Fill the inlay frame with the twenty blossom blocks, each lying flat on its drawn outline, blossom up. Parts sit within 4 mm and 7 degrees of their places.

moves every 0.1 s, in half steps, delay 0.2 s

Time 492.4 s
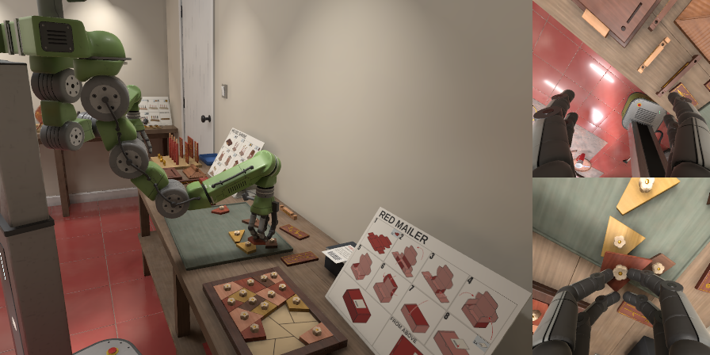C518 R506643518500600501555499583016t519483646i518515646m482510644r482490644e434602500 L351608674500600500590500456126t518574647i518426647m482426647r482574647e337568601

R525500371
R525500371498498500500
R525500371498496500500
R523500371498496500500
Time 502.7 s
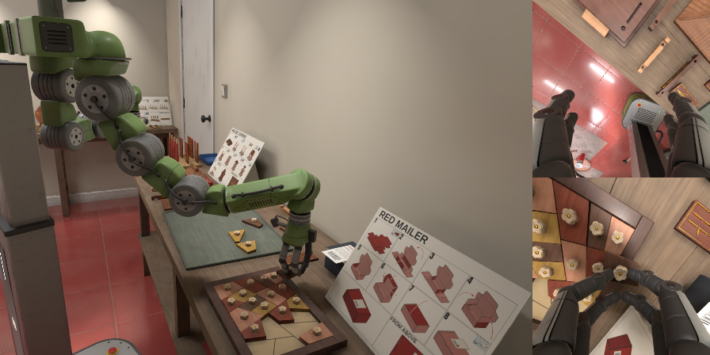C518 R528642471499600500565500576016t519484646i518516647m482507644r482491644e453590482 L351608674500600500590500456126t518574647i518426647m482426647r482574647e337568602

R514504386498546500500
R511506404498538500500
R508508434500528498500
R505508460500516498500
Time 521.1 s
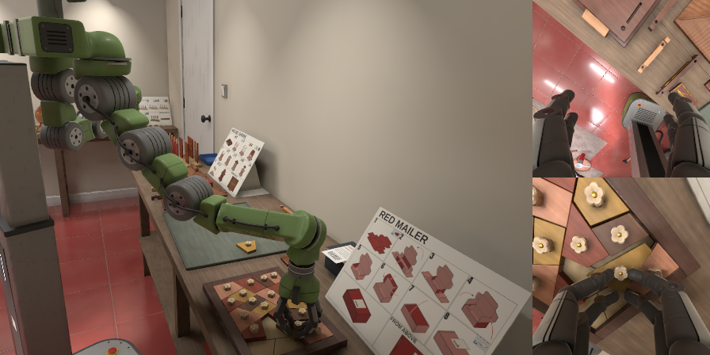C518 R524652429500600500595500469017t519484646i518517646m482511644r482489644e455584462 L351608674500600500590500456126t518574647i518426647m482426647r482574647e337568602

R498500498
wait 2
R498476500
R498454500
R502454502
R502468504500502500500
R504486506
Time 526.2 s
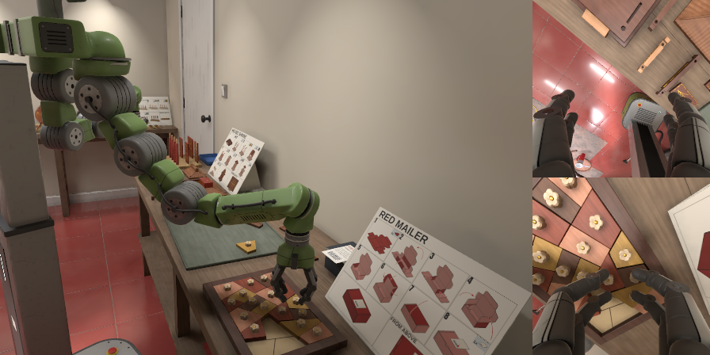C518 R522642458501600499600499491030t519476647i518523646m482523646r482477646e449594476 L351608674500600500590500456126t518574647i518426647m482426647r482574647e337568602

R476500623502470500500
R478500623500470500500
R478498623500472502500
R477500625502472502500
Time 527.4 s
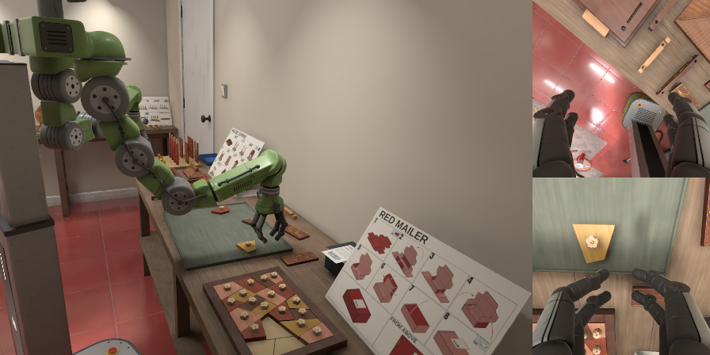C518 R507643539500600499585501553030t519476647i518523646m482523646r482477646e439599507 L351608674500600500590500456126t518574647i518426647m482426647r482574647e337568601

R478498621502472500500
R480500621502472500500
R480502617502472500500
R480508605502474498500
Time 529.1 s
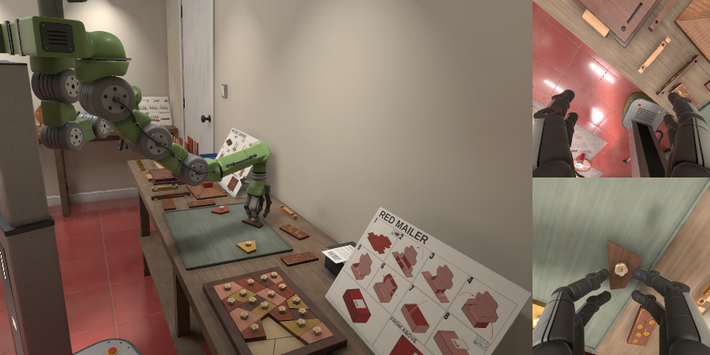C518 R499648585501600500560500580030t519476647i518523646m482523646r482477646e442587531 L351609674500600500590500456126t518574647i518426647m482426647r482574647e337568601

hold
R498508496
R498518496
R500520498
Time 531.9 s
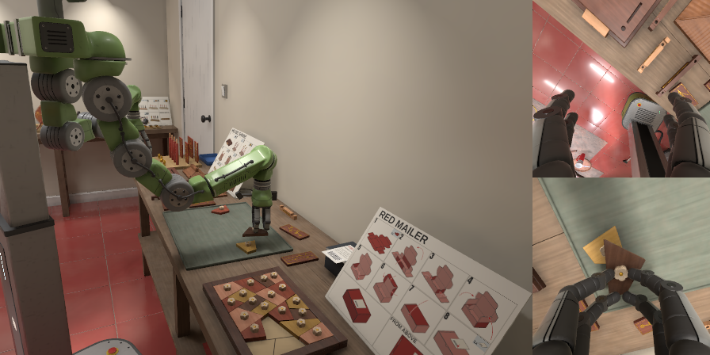C518 R502642538500600501473499596016t519484646i518516647m482509644r482491644e434600506 L351609674500600500590500456126t518574647i518426647m482426647r482574647e337568602

R507500368496426500500
R507502366498424500500
R507500366498424502500
R505500366498424500500
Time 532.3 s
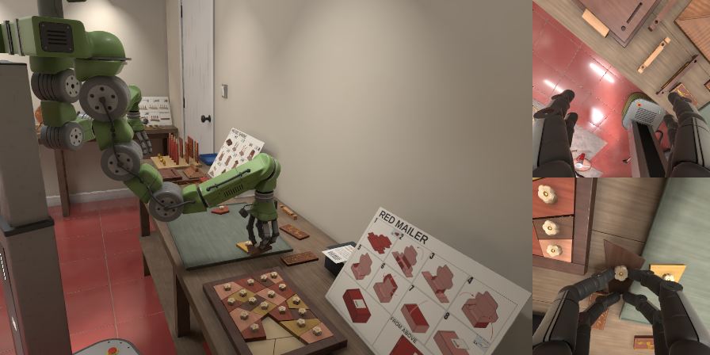C518 R504642509501600501426500567016t519484646i518516647m482509644r482491644e431602495 L351608674500600500590500456126t518574647i518426647m482426647r482574647e337568602

R505500368498426500500
R505500368498426500500
R507500368498426500500
R507500368498424500500
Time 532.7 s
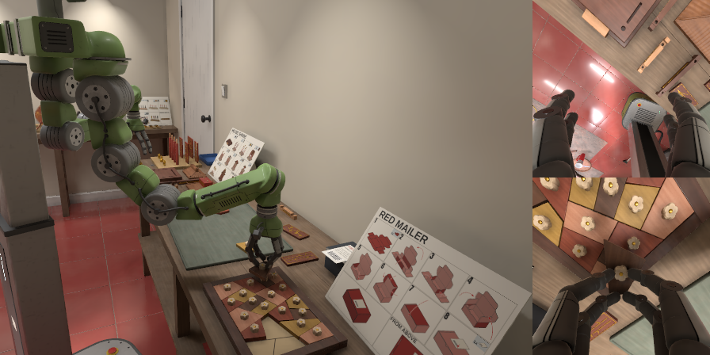C518 R506642481500600501401500517016t519484646i518516647m482509644r482491644e432600487 L351608674500600500590500456126t518574647i518426647m482426647r482574647e337568602

R507500368498424498500
R505500370498428498500
R504504382498436498500
R504508400498444498500
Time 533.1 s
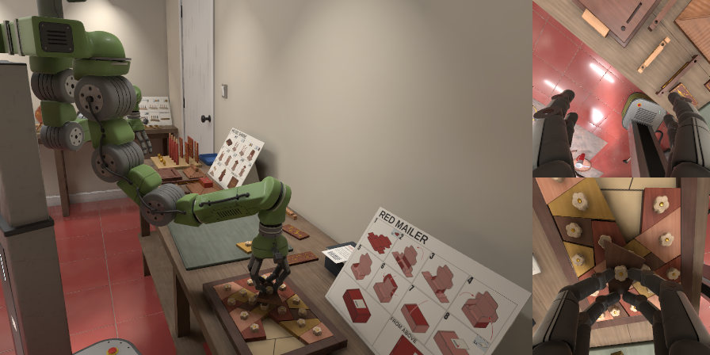C518 R508643450500600501410500457016t519484646i518516647m482509644r482491644e436596476 L351608674500600500590500456126t518574647i518426647m482426647r482574647e337568602

R502510432498460498500
R502508458498476498500
R499504482498488500500
R498500494
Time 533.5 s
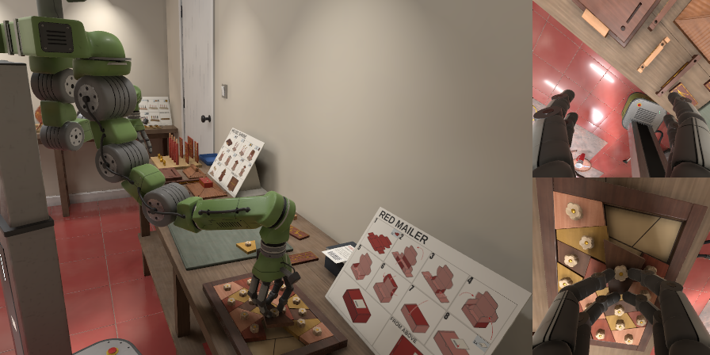C518 R509645436500600501424500435016t519484646i518516647m482509644r482491644e440592469 L351608674500600500590500456126t518574647i518426647m482426647r482574647e337568602

R498498500498500498500
R498498500
hold
hold
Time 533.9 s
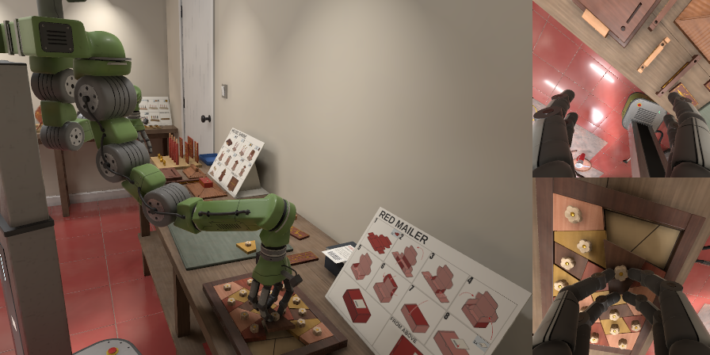C518 R509645436500600500425500434016t519484646i518516647m482509644r482491644e439593469 L351608674500600500590500456126t518574647i518426647m482426647r482574647e337568602

hold
hold
R496498502
hold
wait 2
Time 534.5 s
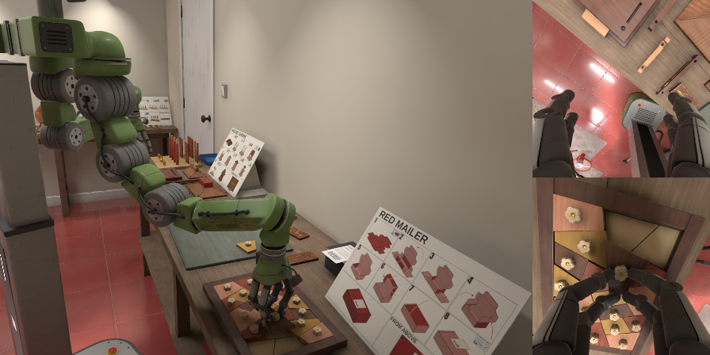C518 R508645436500600500425500434016t519484646i518516647m482509644r482491644e439593470 L351608674500600500590500456126t518574647i518426647m482426647r482574647e337568602

R498508500500502500500
R498518500500504500500
R498520500
R498516500
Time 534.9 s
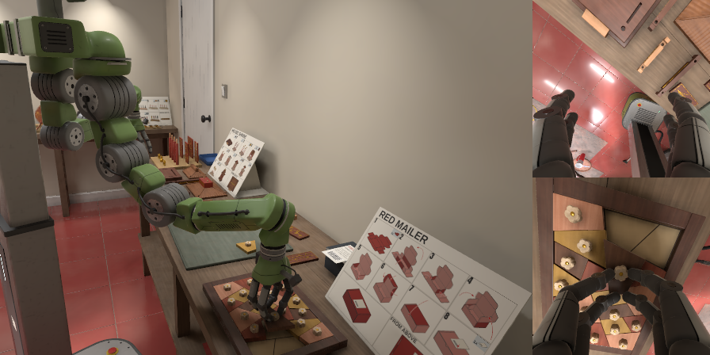C518 R508647437500600500424500435016t519484646i518516647m482509644r482491644e439593470 L351608674500600500590500456126t518574647i518426647m482426647r482574647e337568602

R498512500
R498510502
R498508504
R498506502
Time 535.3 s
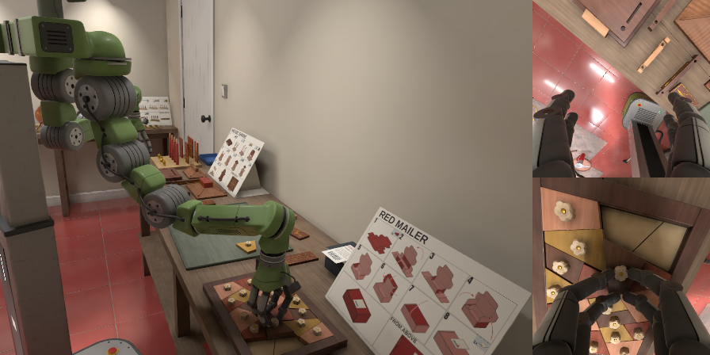C518 R508650437500600500424500436016t519484646i518516647m482509644r482491644e439594470 L351608674500600500590500456126t518574647i518426647m482426647r482574647e337568602

hold
hold
R498500502
Rt500504499i500494498
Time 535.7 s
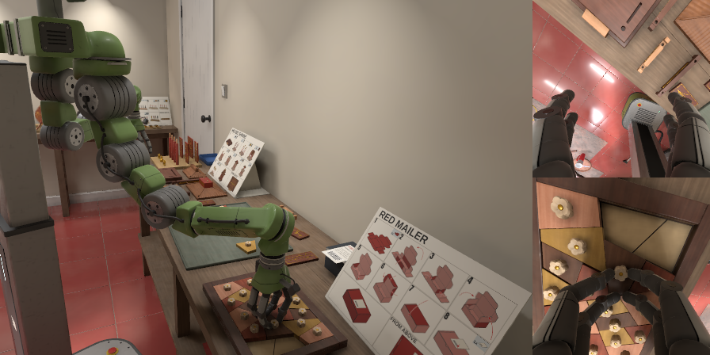C518 R508652437500600500424500436016t519484647i518516647m482509644r482491644e439594470 L351608674500600500590500456126t518574647i518426647m482426647r482574647e337568602

Rt500501500i500498499
Rt500499500i500501500m500501500r500499500
Rt500499500m500502500r500498500
Rt500498500i500502500m500503500r500497500
Rt500497500i500503500m500503500r500497500
Rt500495500i500505500m500507501r500493501
Rt500494500i500506500m500508502r500492502
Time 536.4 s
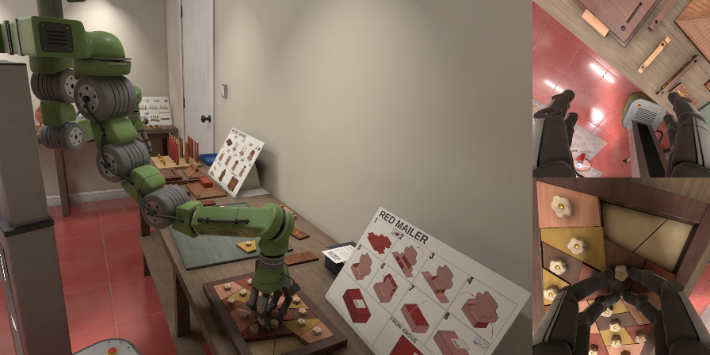C518 R508652437500600500424500436020t519482647i518518646m482511644r482488644e439594470 L351608674500600500590500456126t518574647i518426647m482426647r482574647e337568602

Rt500497500m500508502r500492502
Ri500505501m500506502
Rr500497501
hold
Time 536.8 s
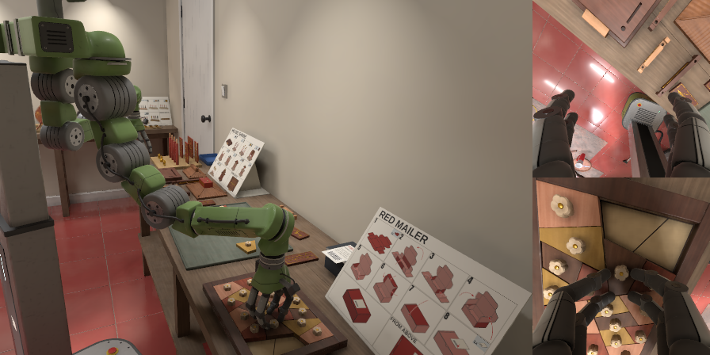C518 R508652437500600500424500436028t519478646i518522646m482519646r482481646e439595470 L351608674500600500590500456126t518574647i518426647m482426647r482574647e337568602

Rm500502500
Rt500501500m500503500r500499500
Ri500501500
R496496500m500501500
R496476500
R498456502t500498500m500501500r500498500
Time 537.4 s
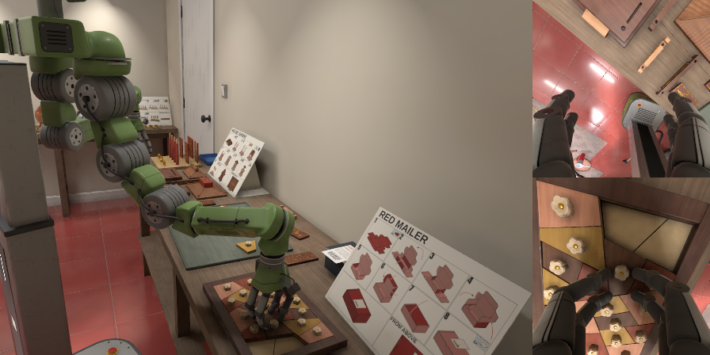C518 R508651438500600500424500436029t519478647i518523647m482522646r482478646e438595470 L351608674500600500590500456126t518574647i518426647m482426647r482574647e337568602

R491456526
R484466553500498500500i500499500
R475480587500496502500
R468492613500496502500
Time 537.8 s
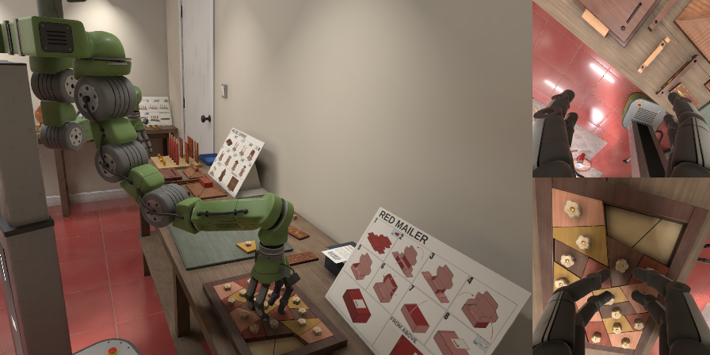C518 R507644441501600500424500435031t519477647i518524647m482523646r482477647e436594473 L351608674500600500590500456126t518574647i518426647m482426647r482574647e337568602

R463500625502496502500
R461500627502494502500
R463500625502494500500
R464502623502496500500
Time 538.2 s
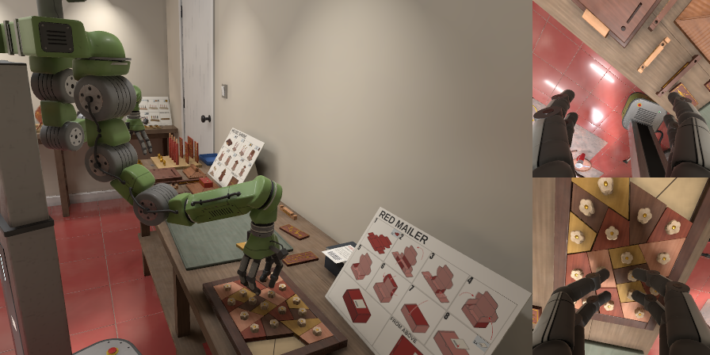C518 R500642465500600499426500433031t519477647i518523647m482523646r482477647e426598484 L351608674500600500590500456126t518574647i518426647m482426647r482574647e337568602

R464502623502496502500
R463500625502496502500
R463500625502494502500
R463502625
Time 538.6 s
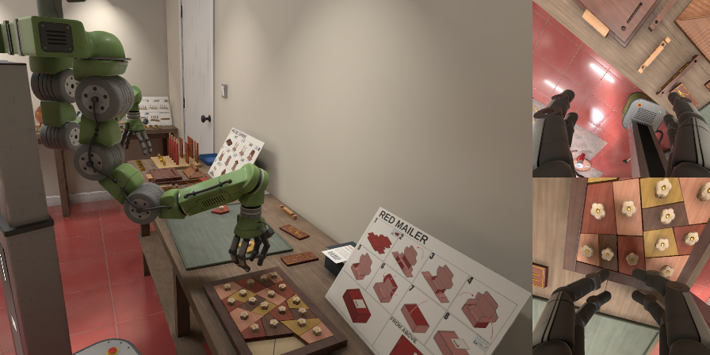C518 R492642492500600499428500430031t519477647i518523647m482523646r482477647e417601491 L351608674500600500590500456126t518574647i518426647m482426647r482574647e337568602

R465500625502496500500
R464500623502496500500
R464500623504494500500
R465500625504494500500
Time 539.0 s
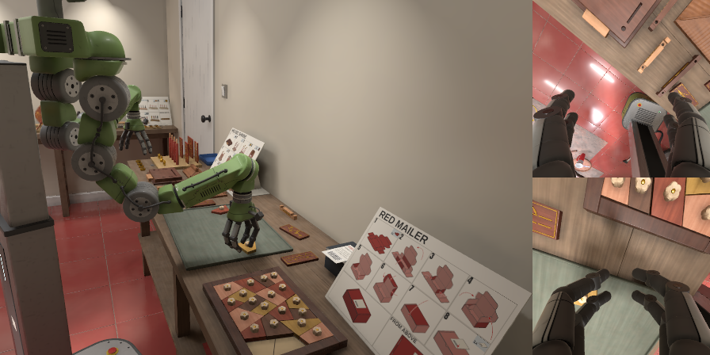C518 R485642519500600498431499428031t519477647i518523647m482523646r482477647e415602496 L351609674500600500590500456126t518574647i518426647m482426647r482574647e337568602

R463500625
R463500625502496502500
R463498625502494502500
R465498625502494500500
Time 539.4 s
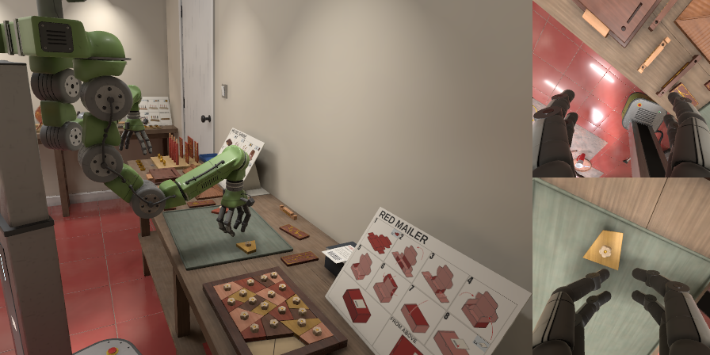C518 R477642546500600499433500426031t519476647i518523647m482523646r482477647e417601505 L351609674500600500590500456126t518574647i518426647m482426647r482574647e337568602

R466498623
R464498623504496500500
R463498625504494500500
R463498625
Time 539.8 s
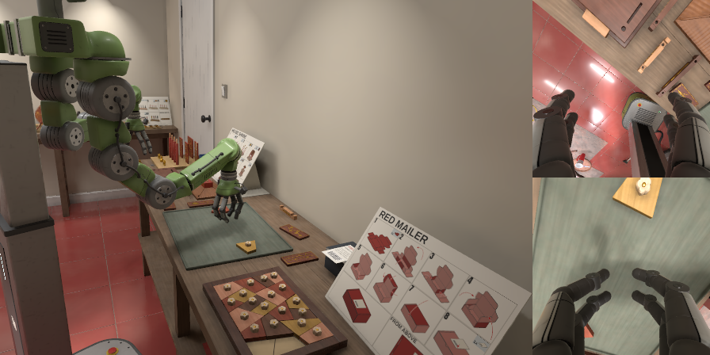C518 R469642573500600499435499424031t519476647i518523647m482523646r482477647e421599519 L351609674500600500590500456126t518574647i518426647m482426647r482574647e337568601

R463500625502496500500
R466502621502494500500
R468508609
R473516591504496498500
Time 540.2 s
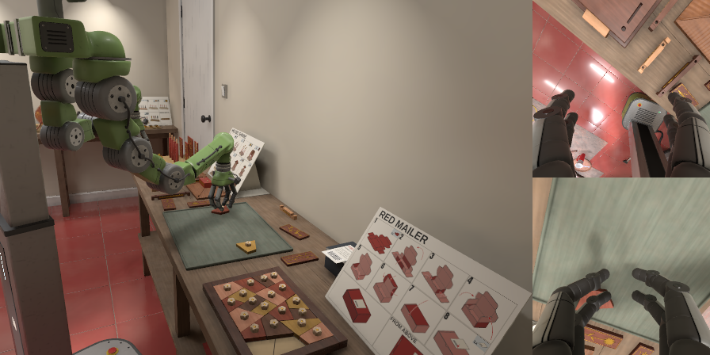C518 R461643600500600498438498421031t519476647i518523647m482523646r482477647e424590537 L351609674500600500590500456126t518574647i518426647m482426647r482574647e337568601

R480518563
R487516538
R493510516504500500500
hold
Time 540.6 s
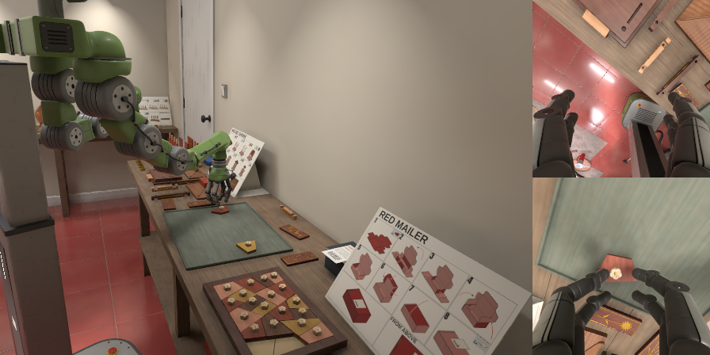C518 R456647618500600498440499420031t519476647i518523647m482523646r482477647e424582548 L351609674500600500590500456126t518574647i518426647m482426647r482574647e337568601

hold
hold
hold
hold
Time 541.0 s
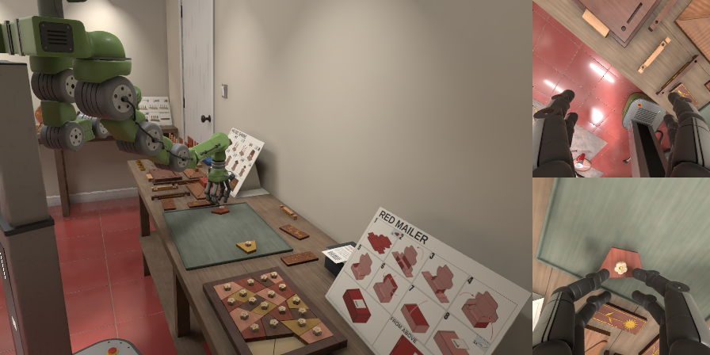C518 R456648619500600500440500420031t519476647i518523647m482523646r482477647e424582548 L351609674500600500590500456126t518574647i518426647m482426647r482574647e337568601

R500498496
R502498494
hold
hold
hold
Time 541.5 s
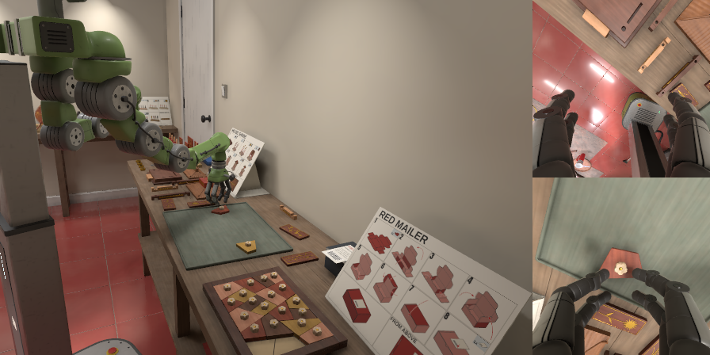C518 R456648619500600500440500420031t519476647i518523647m482523646r482477647e424582548 L351609674500600500590500456126t518574647i518426647m482426647r482574647e337568601

R498508498
R498518498
R500520496
R500516496t500503500i500497500m500498500r500503500
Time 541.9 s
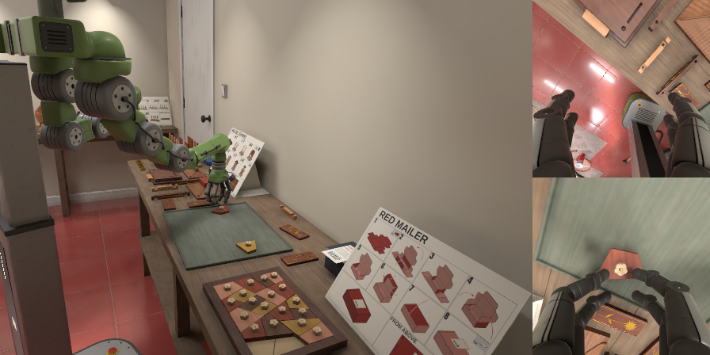C518 R456650619500600500440500420031t519476647i518523647m482523646r482477647e424582548 L351609674500600500590500456126t518574647i518426647m482426647r482574647e337568601

R500512498t500508500i500492500m500492500r500508500
R500508498t500502499i500498499m500498499r500502499
Rt500505498i500493498m500492498r500507498
Rt500504500i500497500m500497500r500503500
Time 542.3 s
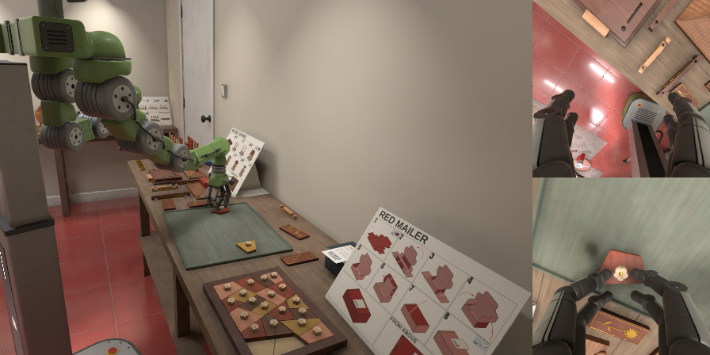C518 R456653619500600500440500420020t519482647i518518646m482519646r482481646e424582549 L351609674500600500590500456126t518574647i518426647m482426647r482574647e337568601

Rt500503501
Rt500497501i500503501m500498501r500502501
Rt500501500i500499500m500500501r500500501
Rt500505498i500494498m500495498r500505498
Rt500507498i500492498m500494498r500506498
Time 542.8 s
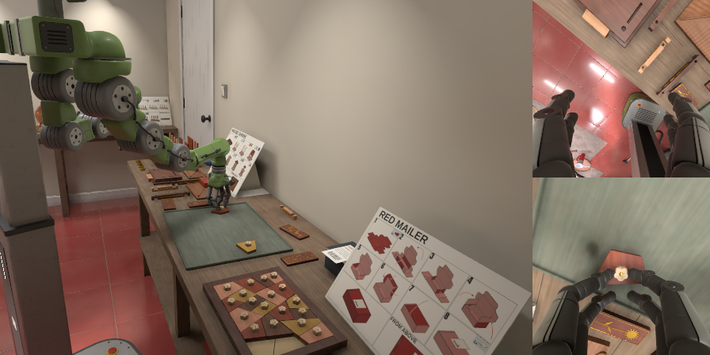C518 R456653619500600500440500420020t519482647i518518647m482516647r482484647e424582549 L351609674500600500590500456126t518574647i518426647m482426647r482574647e337568601

Ri500492498
R500494496
R500474496
R500454492500502500500
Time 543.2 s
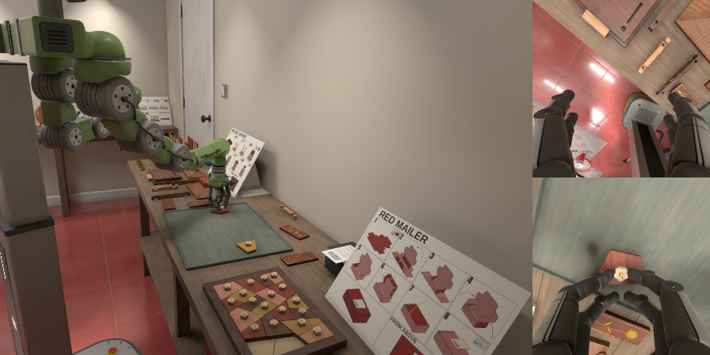C518 R456653619500600500440500420016t519484646i518516646m482510645r482490645e424582549 L351609674500600500590500456126t518574647i518426647m482426647r482574647e337568601

R507450472500512500500
R516460445500526500500
R527474411500544500500
R534488385500556500500
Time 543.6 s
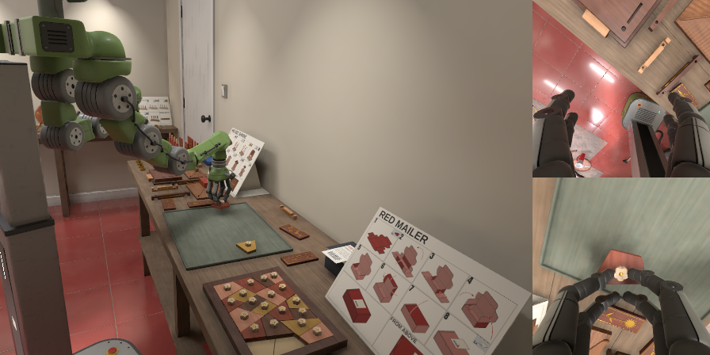C518 R458644613500600500433501426016t519484646i518516647m482510644r482490645e424586543 L351609674500600499590500456126t518574647i518426647m482426647r482574647e337568601

R537498375498562502500
R539500375498564502500
R539500375498562502500
R539502375498562502500
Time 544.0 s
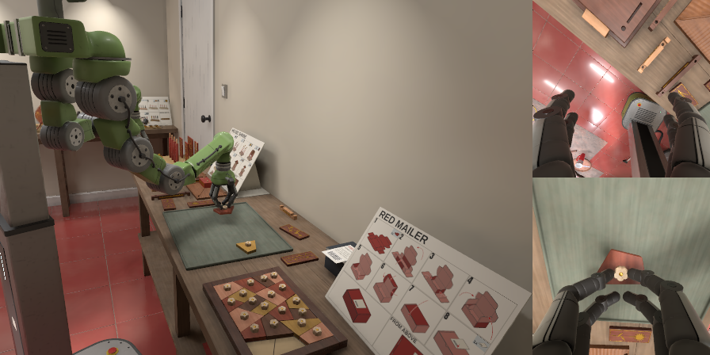C518 R466642588500600501408501462016t519484646i518516647m482510644r482490645e423597526 L351608674500600500590500456126t518574647i518426647m482426647r482574647e337568601

R539502375496564500500
R538500377496562500500
R536500377498562502500
R539502375498562502500
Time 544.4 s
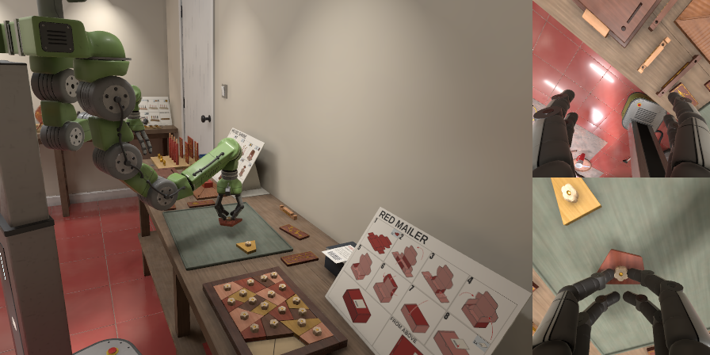C518 R475642559500600501401500513016t519484646i518516647m482510644r482490645e420602511 L351609674500600499590500456126t518574647i518426647m482426647r482574647e337568602

R539502375498562500500
R539502375498564500500
R537502375498564502500
R537502373496562502500
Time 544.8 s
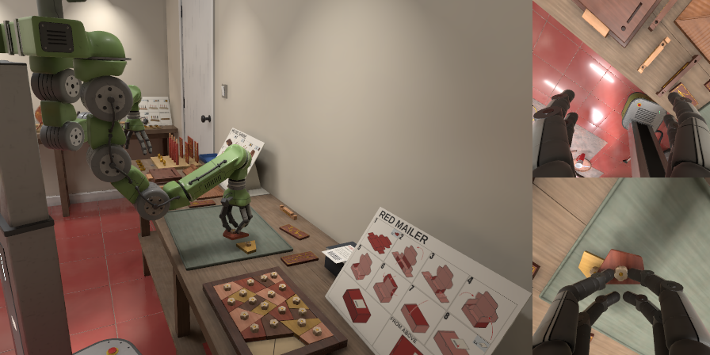C518 R482642536500600502414499551016t519484646i518516647m482510644r482490645e418604500 L351609674500600500590500456126t518574647i518426647m482426647r482574647e337568602

R539500373496562500500
R539500375498562500500
R537500375498562500500
R537500375498564500500
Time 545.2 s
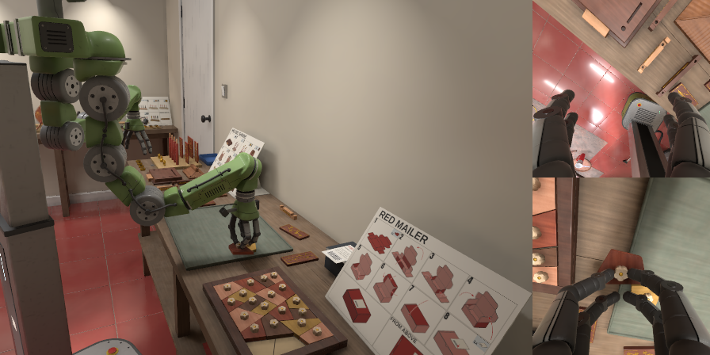C518 R492642506500600501451499587016t519484646i518516647m482510644r482490645e420605494 L351609674500600500590500456126t518574647i518426647m482426647r482574647e337568602

R537500375496564500500
R537500375496562500500
R537500375498562500500
R539498373498562500500
